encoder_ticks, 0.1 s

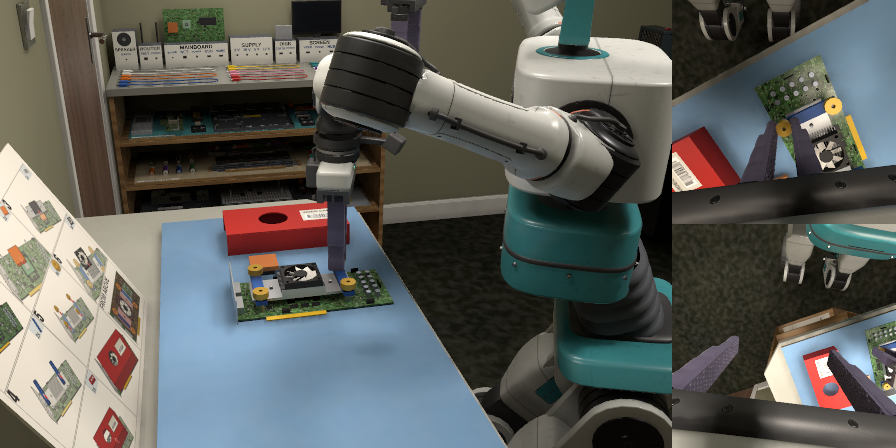R joints 145 38 -106 106 -44 98 -115, 339 -155 1126, 0 0 -100, 0 100 0, 128. L joints 120 38 -117 118 -72 73 -98, 382 146 904, 0 0 -100, -17 99 0, 20. Torso joints 298. Base. Camera 137 1061 1393, 24 -88 -41, -97 -26 0
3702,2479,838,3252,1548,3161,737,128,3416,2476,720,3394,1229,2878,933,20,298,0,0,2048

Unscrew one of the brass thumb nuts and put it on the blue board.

3701,2479,838,3253,1547,3159,737,128,3445,2463,684,3394,1245,2851,1231,12,298,0,0,2048
